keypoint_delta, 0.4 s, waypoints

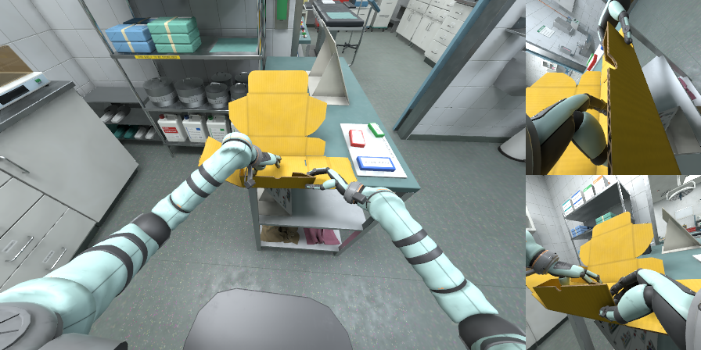R 136 448 328, -90 42 8, 0 -18 98, 12, tips 13 27 105, 18 56 105, 4 47 106. L 3 473 399, -10 96 25, -88 3 -47, 81, tips 12 10 101, 18 -89 104, 4 -89 105. Base. Camera 1344, -1 78 62, 100 2 0

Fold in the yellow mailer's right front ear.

R508501506500500494501498507t500497499i500503500m500504500 L500509502507499500492502492t501496501i501503501m501504501 B500499500
